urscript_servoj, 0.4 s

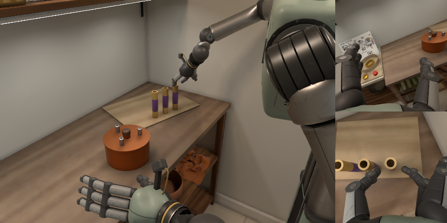R joints 94 82 -120 113 -43 -38 -132, 521 -506 181, 51 -29 -81, -49 -87 0, 45, tips 0 -32 145, 23 100 131, 0 31 147, -23 103 129. L joints -34 10 57 131 -63 12 104, 391 377 307, 91 -38 -16, -41 -82 -39, 126, tips 0 76 145, 23 -74 147, 0 -74 147, -23 -74 147. Torso joints 902. Base. Camera 151 740 722, 29 -83 -48, -94 -33 1
servoj([1.6467, 1.4298, -2.0869, 1.9700, -0.7498, -0.6697, -2.2966]) # right
rq_move(164) # right
set_thumb([0.000, -0.032, 0.145]) # right
set_index([0.023, 0.100, 0.131]) # right
set_middle([0.000, 0.031, 0.147]) # right
set_ring([-0.023, 0.103, 0.129]) # right
servoj([-0.6017, 0.1750, 1.0005, 2.2938, -1.0992, 0.2078, 1.8232]) # left
rq_move(0) # left
set_thumb([0.000, 0.076, 0.145]) # left
set_index([0.023, -0.074, 0.147]) # left
set_middle([0.000, -0.074, 0.147]) # left
set_ring([-0.023, -0.074, 0.147]) # left
set_torso([0.902])
set_base([0.000, 0.000, 0.0000])

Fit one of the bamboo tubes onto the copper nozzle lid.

servoj([1.6432, 1.3622, -2.1798, 1.8846, -0.6334, -0.6485, -2.3192]) # right
rq_move(169) # right
set_thumb([0.000, -0.030, 0.145]) # right
set_index([0.023, 0.102, 0.129]) # right
set_middle([0.000, 0.028, 0.147]) # right
set_ring([-0.023, 0.104, 0.128]) # right
servoj([-0.6012, 0.1761, 1.0014, 2.2951, -1.0993, 0.2072, 1.8260]) # left
set_base([0.000, 0.000, 0.0002])
